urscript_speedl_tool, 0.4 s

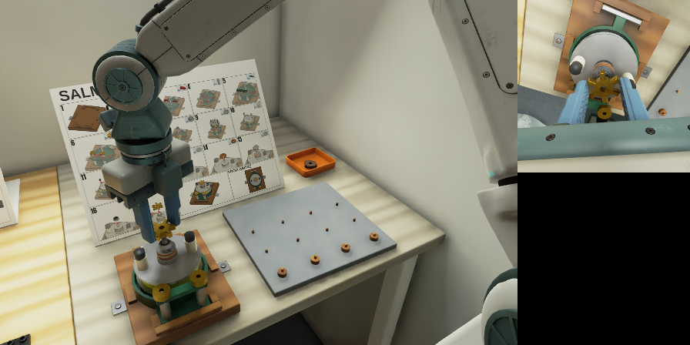R -146 352 414, 0 100 0, 60 0 80, 37. Base. Camera 1268, 0 53 85, 100 1 0

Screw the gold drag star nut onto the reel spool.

speedl(in_tool([-0.001, 0.000, 0.022, 0.00, 0.00, 0.00]), a=5)
rq_move(193)
set_base([0.000, 0.000, 0.000])
